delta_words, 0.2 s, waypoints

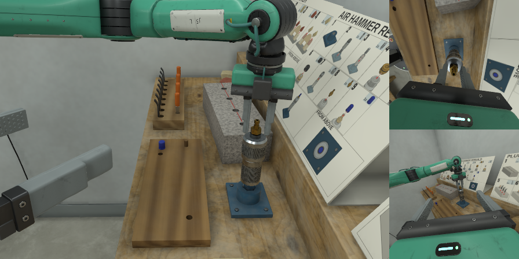R -126 146 244, 56 7 83, 83 0 -56, 110. L 129 303 565, 0 100 0, 98 0 -20, 31. Base. Camera 498, 1 48 88, 100 -1 0

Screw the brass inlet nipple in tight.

R right 0 tipaway 0 L left 1 ccw 13 close 16 B500500500
